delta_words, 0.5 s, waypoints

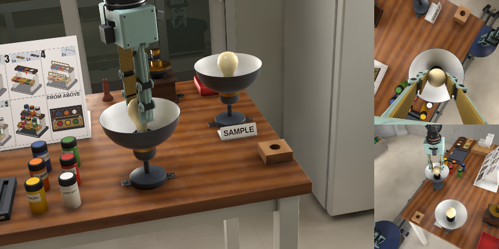R -148 505 1105, 0 100 0, 50 0 -86, 55. Camera 703, -3 45 89, 100 7 0

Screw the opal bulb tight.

R right 0 cw 47 close 6
